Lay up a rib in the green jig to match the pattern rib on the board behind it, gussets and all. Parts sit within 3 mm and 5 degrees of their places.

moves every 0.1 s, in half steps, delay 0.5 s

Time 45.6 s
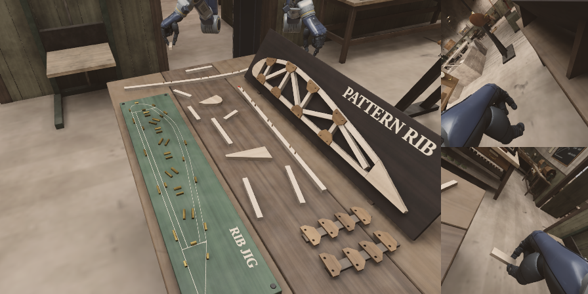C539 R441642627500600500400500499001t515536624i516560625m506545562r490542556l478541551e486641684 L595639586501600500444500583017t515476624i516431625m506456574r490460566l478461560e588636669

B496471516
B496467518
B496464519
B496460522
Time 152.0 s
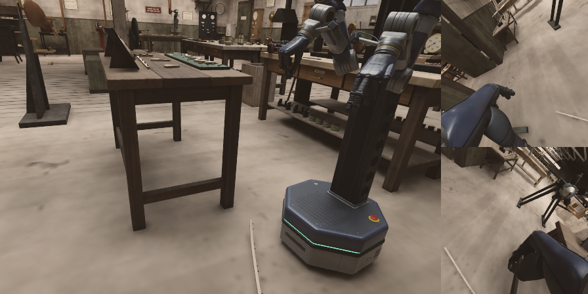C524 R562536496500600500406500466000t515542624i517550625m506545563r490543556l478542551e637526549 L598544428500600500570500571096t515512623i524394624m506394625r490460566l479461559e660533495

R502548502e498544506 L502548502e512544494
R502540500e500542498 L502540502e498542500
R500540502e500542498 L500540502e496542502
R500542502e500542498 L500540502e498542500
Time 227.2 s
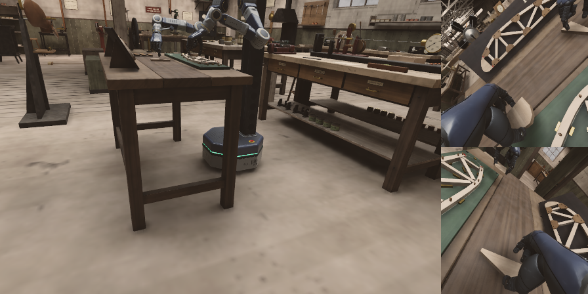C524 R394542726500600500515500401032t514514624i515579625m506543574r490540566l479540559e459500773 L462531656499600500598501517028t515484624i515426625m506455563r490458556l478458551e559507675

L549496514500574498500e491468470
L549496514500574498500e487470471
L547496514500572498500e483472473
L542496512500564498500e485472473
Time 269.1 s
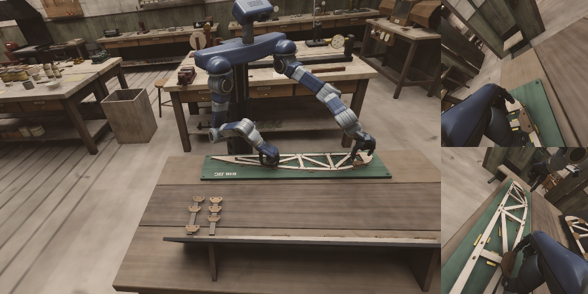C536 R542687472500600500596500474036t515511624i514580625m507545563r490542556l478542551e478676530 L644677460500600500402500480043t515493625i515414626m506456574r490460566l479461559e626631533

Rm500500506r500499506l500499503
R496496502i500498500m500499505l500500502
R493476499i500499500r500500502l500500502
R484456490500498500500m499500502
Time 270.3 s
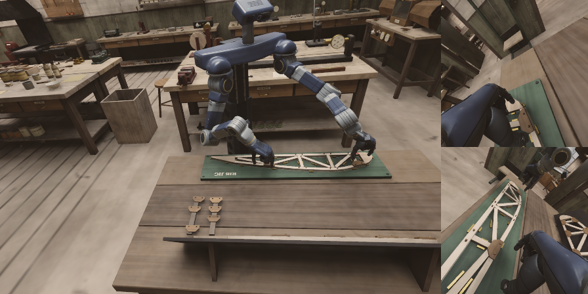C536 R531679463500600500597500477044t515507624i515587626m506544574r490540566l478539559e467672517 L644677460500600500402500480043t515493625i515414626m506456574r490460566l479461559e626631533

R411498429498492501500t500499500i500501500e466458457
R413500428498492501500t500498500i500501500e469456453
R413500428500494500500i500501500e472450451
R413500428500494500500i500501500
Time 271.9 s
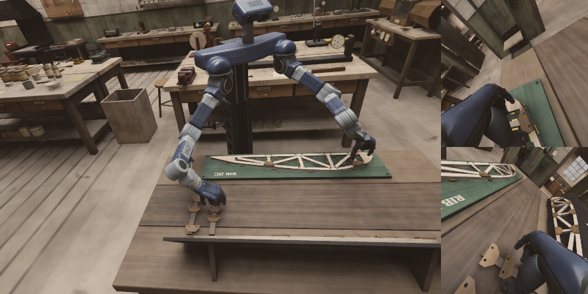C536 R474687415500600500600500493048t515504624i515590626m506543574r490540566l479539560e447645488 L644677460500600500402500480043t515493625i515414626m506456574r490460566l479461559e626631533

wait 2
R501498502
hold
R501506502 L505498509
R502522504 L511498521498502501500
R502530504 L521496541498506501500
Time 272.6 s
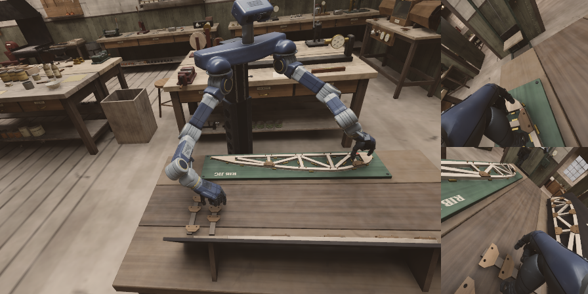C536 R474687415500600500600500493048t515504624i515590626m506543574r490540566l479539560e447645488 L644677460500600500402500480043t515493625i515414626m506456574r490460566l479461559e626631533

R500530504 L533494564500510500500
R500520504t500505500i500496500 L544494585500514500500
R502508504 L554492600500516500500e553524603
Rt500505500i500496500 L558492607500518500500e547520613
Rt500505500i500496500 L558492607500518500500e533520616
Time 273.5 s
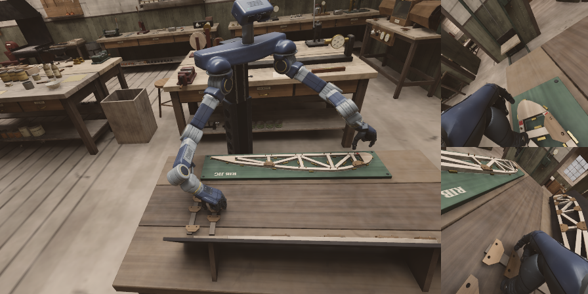C536 R474695415500600500600500493043t515507624i515587626m506543574r490540566l479539560e449647489 L654675478500600500400500490043t515493625i515414626m506456574r490460566l479461559e638638553

Rt500501500i500498500 L550492596500516500500e485504598
Rt501507499i501494499m500500498r500500499l500500499 L541494578500512500500e483502576
R499484503t501513499i501489499m500500497r500500497l500500497 L529496557500508500500
R500460500t501515498i501487498m500500497e488484495 L518496536500506500500
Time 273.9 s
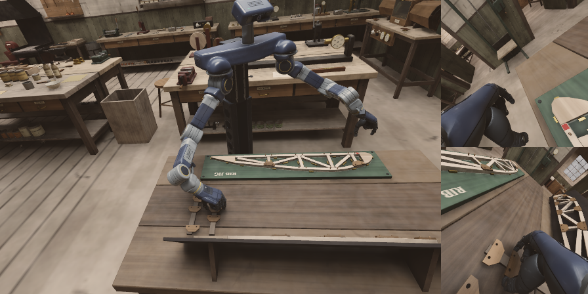C536 R474695415500600500600500493036t515512624i515582626m506543574r490540566l479539560e449647489 L667674501500600499400500504043t515493625i515414626m506456574r490460566l479461559e643642580

R506438508t501516498i501485498m500500497r500500497l501500497 L510498520
R520428526m500500497r500500497l501501497 L503498510
R542442550m500500497
R566470574m500500497r499500497l500500498
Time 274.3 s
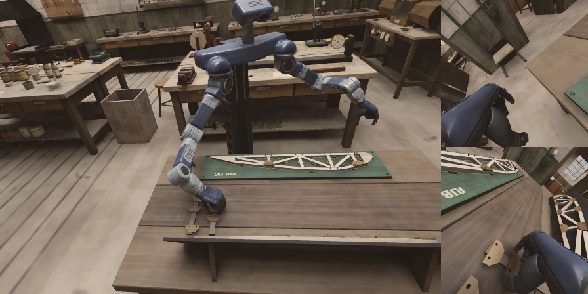C536 R474694415500600500600500493034t515513624i515580626m506543574r490540566l479539560e449647488 L678672522500600499401500515043t515493625i515414626m506456574r490460566l479461559e640643601

R580492589m500500497r499500497l500500498e511554555
R585498594e518552556 L501500502
R585500594t500515498m500500497r500501498l500501498e526550554
R584500592e534546552
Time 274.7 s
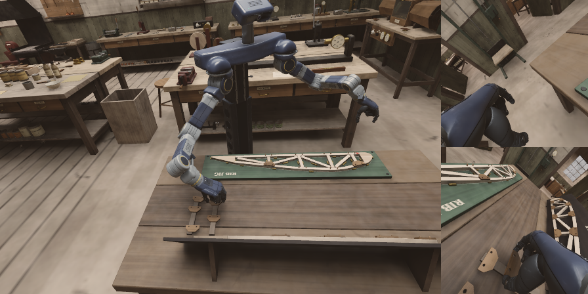C536 R476683417500600500600500493032t515514624i515580625m506544570r491540562l479539556e446646490 L681672527500600499402500518043t515493625i515414626m506456574r490460566l479461559e639643606

R582500593e537544550
R582500593502502499500m500501498r500501499l500501499e542540550
R582500593e548538549
R582500593e553536549
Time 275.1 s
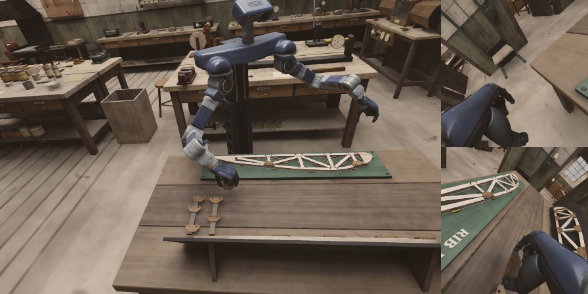C536 R490679432500600500600500493032t515514624i515580625m506544567r490540559l479540553e448656501 L681672527500600499402500518043t515493625i515414626m506456574r490460566l479461559e639643606

R582500593500500500500t501515498r500502499e557532549
R582498593e563528553
R572498582e562522551
R552500561
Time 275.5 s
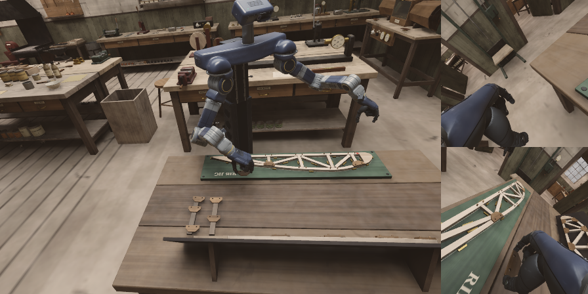C536 R511679454500600500600500492033t515514624i515580625m506544564r490541557l478541552e457666513 L681672527500600499402500517043t515493625i515414626m506456574r490460566l479461559e639643606

R537500546
R534500539
R535500536499500498500
R531514534e628488598
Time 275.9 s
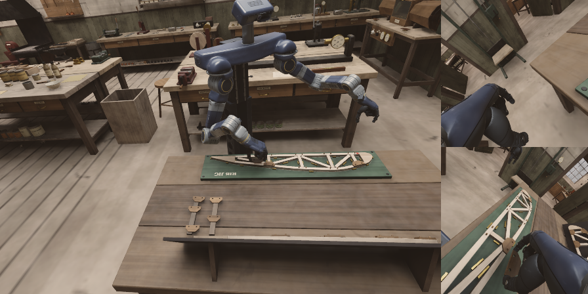C536 R527679472500600500600500492033t515514624i515580625m506545563r490542556l478542551e470673524 L681672527500600499402500517043t515493625i515414626m506456574r490460566l479461559e639643606

R524530533500500500500
R510526524
R499510507
hold
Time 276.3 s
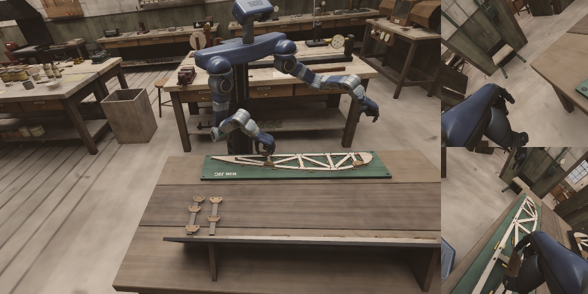C536 R540679485500600500600500491033t515514624i515580625m506545563r490543556l478542551e482676534 L681672527500600499402500517043t515493625i515414626m506456574r490460566l479461559e639643606

hold
hold
hold
R496498502
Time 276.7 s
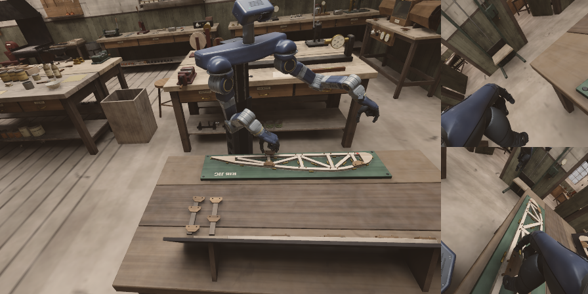C536 R545683492500600500600500491033t515514624i515580625m506545563r490543556l478542551e502673552 L681672527500600499402500517043t515493625i515414626m506456574r490460566l479461559e639643606

hold
R494500501
hold
hold
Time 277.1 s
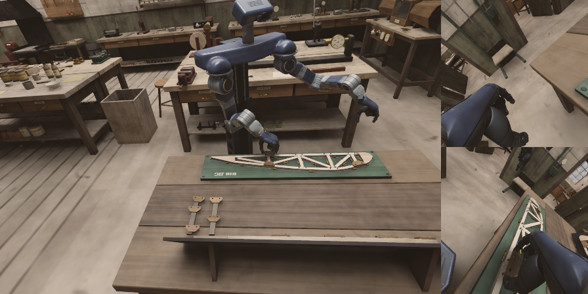C536 R545684491500600500600500491033t515514624i515580625m506545563r490543556l478542551e502673552 L681672527500600499402500518043t515493625i515414626m506456574r490460566l479461559e639643606

hold
R494508501500502500500
R490518503500504500500
R493518504
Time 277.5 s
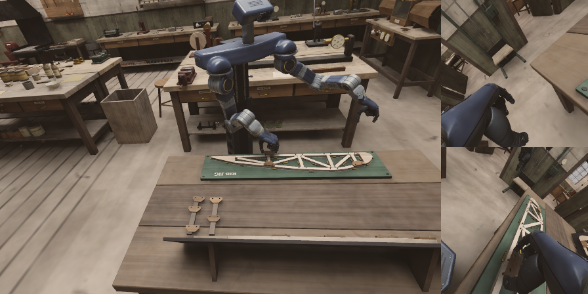C536 R545683491500600500600500491033t515514624i515580625m506545563r490543556l478542551e502673552 L681672527500600499402500517043t515493625i515414626m506456574r490460566l479461559e639643606

R496512502t502511499i501488499
R496506502t500504500i500496500
R496502502t500499500i500501500
Rt500498500i500502500
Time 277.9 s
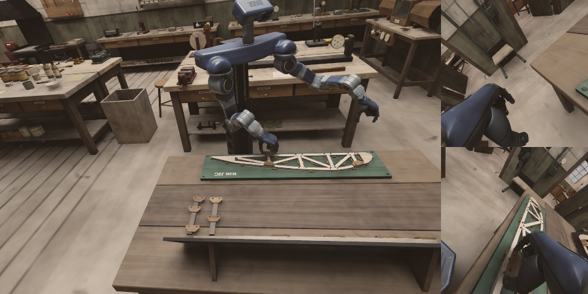C536 R544685491500600500600500490033t515514624i515580625m506545563r490543556l478542551e503672553 L681672527500600499402500517043t515493625i515414626m506456574r490460566l479461559e639643606

Rt500497500i500503500
Rt500496500i500504500
Rt500495500i500504500m500499505r500498504l500500503
Rt501497500m500498507l500499503
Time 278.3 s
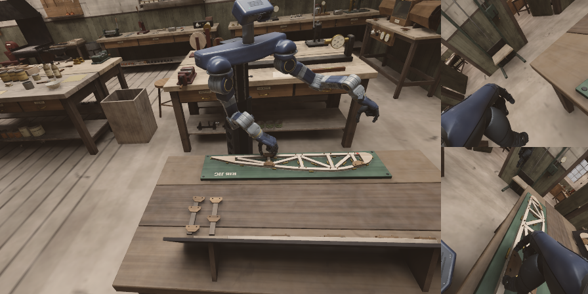C536 R544687492500600500599500490034t515514624i515580625m506545563r490543556l478542551e505671557 L681672527500600499402500517043t515493625i515414626m506456574r490460566l479461559e639643606

Rt501498500i500501500m500498508r500498507l501498506
Rm500500506r500500504
R497496499m500501504r500500504l500500503
R490474494m500501503l500500502
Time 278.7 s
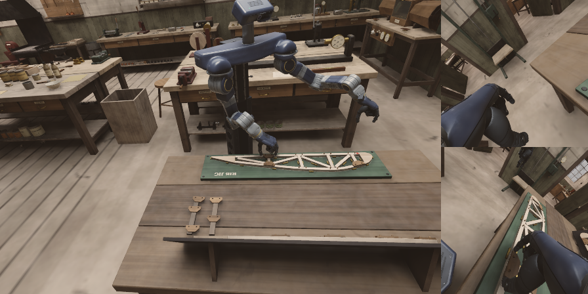C536 R544687492500600500599500490039t514511624i515584625m506545563r490543556l478542551e505670557 L681672527500600499402500517043t515493625i515414626m506456574r490460566l479461559e639643606

R479454486r500500502e470524437
R447460467e449526418
R416478447502502499500t500499500i500501500r500499501l500500501
R401492434r500499501
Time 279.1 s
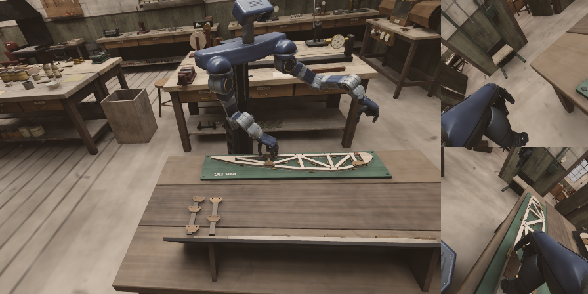C536 R544687492500600500599500490042t515507624i515586625m506543572r490541563l479540557e505670557 L681672527500600499402500517043t515493625i515414626m506456574r490460566l479461559e639643606

R397500432l500499501
R397500432500502500500i500501500e397488441
R399500431t500499500
R399500431500502500500i500501500
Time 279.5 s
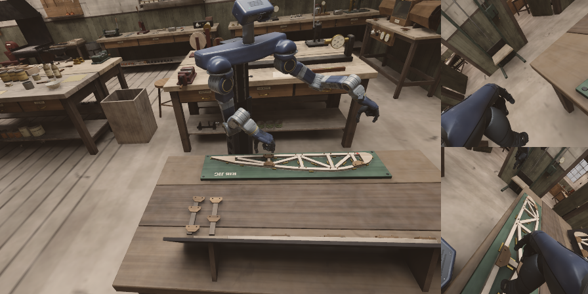C536 R538680488500600499599500490043t515507624i515586625m506543574r490541565l479540559e498675546 L681672527500600499402500517043t515493625i515414626m506456574r490460566l479461559e639643606

R399500431500502500500t500499500i500501500
R399500431t500499500
R400500433498502501500t500499500i500501500e437464461
R400500433t500499500e439460462
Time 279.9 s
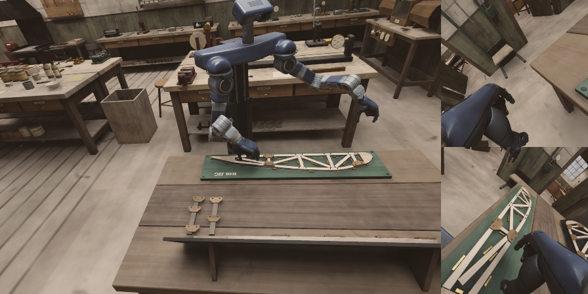C536 R514679472500600500599500488044t515506624i515587625m506543574r490540566l478539560e476675530 L681672527500600499402500517043t515493625i515414626m506456574r490460566l479461559e639643606

R400500433500502500500t500499500i500501500e445458459
R400498433500504500500t500499500i500501500e450456456
R400500433t500499500i500501500e455452456
R406508436t500499500i500501500e464452456
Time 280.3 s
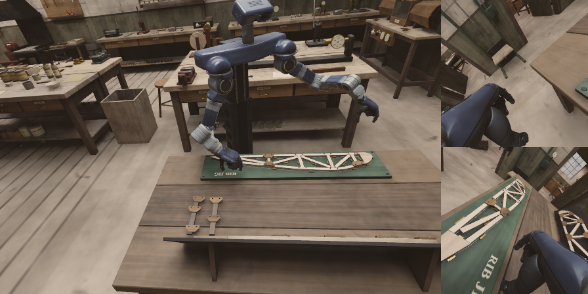C536 R495679458500600501599500487045t515505624i515588625m506543574r490540566l478539560e460669520 L681672527500600499402500517043t515493625i515414626m506456574r490460566l479461559e639643606

R417518444498502501500e473456460
R446534465
R475544486
R493532499
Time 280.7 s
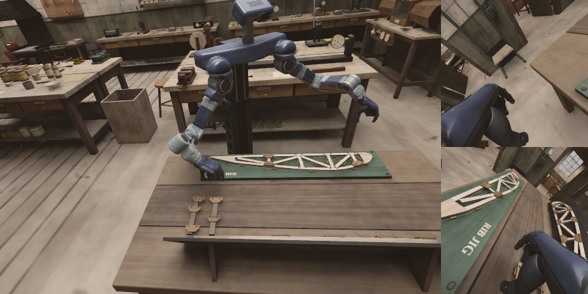C536 R470679441500600501599500485047t515504624i515589625m506543574r490540566l478539560e447660511 L681672527500600499402500517043t515493625i515414626m506456574r490460566l479461559e639643606

hold
hold
hold
hold
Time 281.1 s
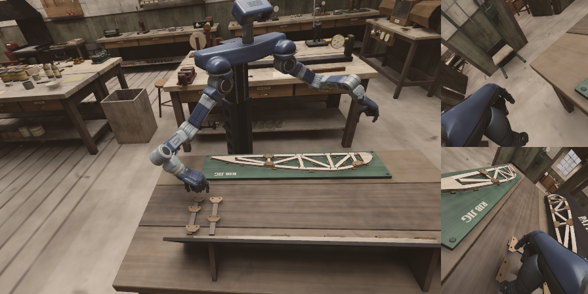C536 R455685431501600500599499484048t515504624i515590625m506543574r490540566l478539560e441651503 L681672526500600499402500517043t515493625i515414626m506456574r490460566l479461559e639643606

hold
R502500499
hold
hold
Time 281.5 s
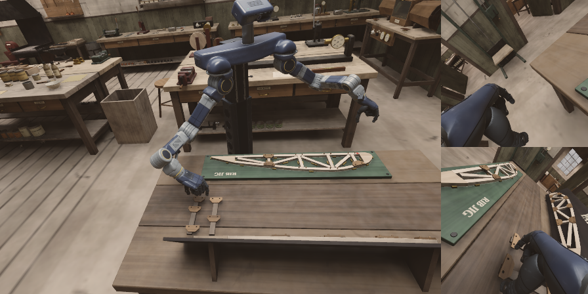C536 R455687431500600500599500484048t515504624i515590625m506543574r490540566l478539560e442652503 L681672527500600499402500517043t515493625i515414626m506456574r490460566l479461559e639643606

R499498503
hold
R499500503
R499514503
R501528502
R501532502
R499528503t500504500i500496500
R499516503t500505500i500495500
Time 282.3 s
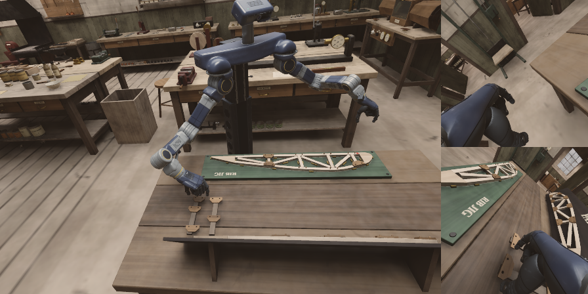C536 R455687430500600500599500484048t515504624i515590625m506543574r490540566l478539560e442652503 L681672527500600499402500517043t515493625i515414626m506456574r490460566l479461559e639643606

Rt500505500
Rt500505500i500495500
Rt500504500i500495500
Rt500504500i500495500
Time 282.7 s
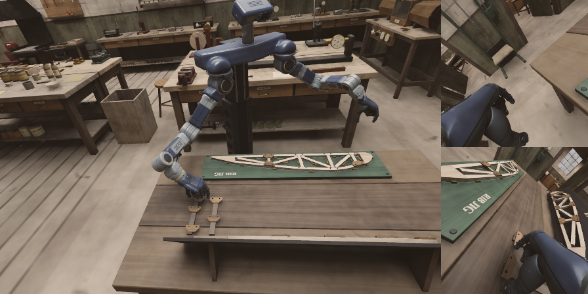C536 R455692430500600500599500484048t515504624i515590625m506543574r490540566l478539560e443653504 L681672527500600499402500517043t515493625i515414626m506456574r490460566l479461559e639643606

Rt500504500i500495500
Ri500495500
hold
Rt501509499i501491499m500500497r500500498l501501498
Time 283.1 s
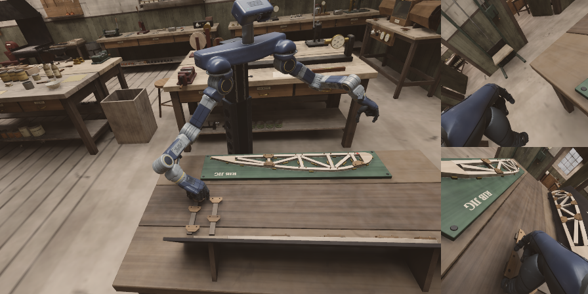C536 R455695430500600500599500484040t515509624i515585625m506543574r490540566l478539560e444654504 L681672527500600499402500517043t515493625i515414626m506456574r490460566l479461559e639643606

R499494503t501515498i502486498r500500497
R499472503m500500497l501501497
R504448503t500516498i501484498m500500497r500500497
R520432508m500500497r500500497l500500498
R542430516t501515498m500500497l500500498
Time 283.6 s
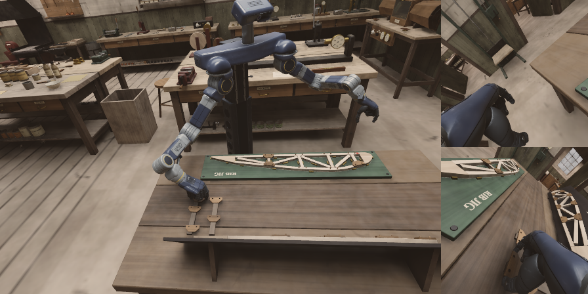C536 R455695430500600500599500484035t515512624i515580626m506543574r490540566l478539560e444654504 L681672527500600499402500517043t515493625i515414626m506456574r490460566l479461559e639643606

R575454527500498500500m500500497r500500497l500500498e510516511
R603484537e526532520
R616498541m500500497r500501497l500501498e538538521
R619498542e541536517
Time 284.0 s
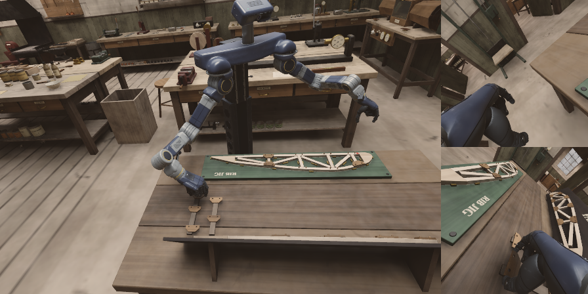C536 R456687431500600500599500484033t515513624i515579625m507544570r491540562l479540557e443653504 L681672527500600499402500517043t515493625i515414626m506456574r490460566l479461559e639643606

R618500540502498499500
R616500541m500501498r499501499l500501498
R616500541499498498500
R616500541
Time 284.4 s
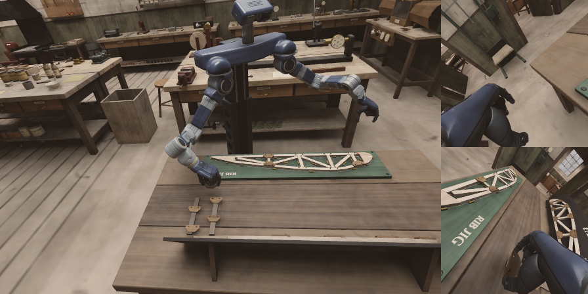C536 R471679436500600500599500485033t515513624i514579625m507544567r491540559l479540554e445656506 L681672527500600499402500517043t515493625i515414626m506456574r490460566l479461559e639643606

R616498541t500515498r500501499e532514497
R616498541500498500500
R613500540
R613500540 L498498501
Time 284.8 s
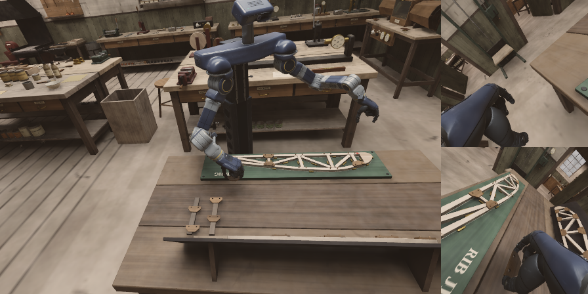C536 R500679445499600500599501486033t515513624i514579625m507544564r490541557l478541552e454664509 L681672527500600499402500517043t515493625i515414626m506456574r490460566l479461559e639643606

R615498539499498498500
R616498541
R616500541e537488454
R615500539e543482448
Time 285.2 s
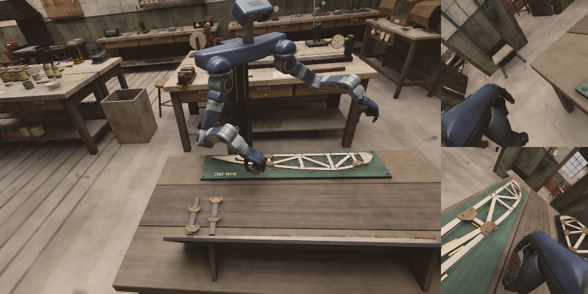C536 R525679454499600500599501487033t515513624i514579625m507545563r490542556l478542551e462667508 L681672527500600499402500517043t515493625i515414626m506456574r490460566l479461559e639643606

R613498540501498497500e554480447
R613498540e564478449
R614500538499498498500
R614500538
